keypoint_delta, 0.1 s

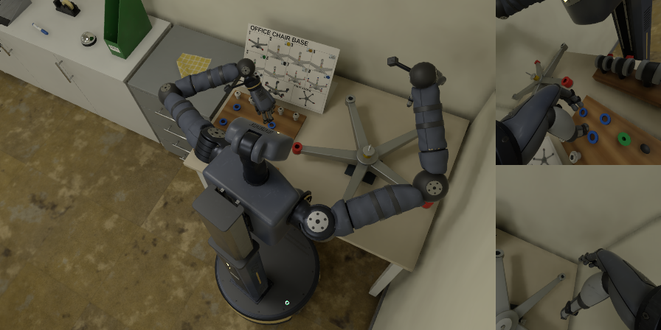R 446 1125 833, 0 100 0, 65 0 76, 96, tips 15 -12 123, 21 106 124, 4 106 125, -13 107 122, -28 104 102. L -87 1385 951, 0 100 0, -58 0 82, 34, tips 15 -22 124, 24 -71 126, 6 -71 126, -10 -40 66, -21 -39 59. Base. Camera 2300, -9 88 46, 99 11 0

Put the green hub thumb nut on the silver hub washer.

R500500500t500500500 L456533520498501502501500493t500500500i500500500m500500500r500500500l501500500 B500500500
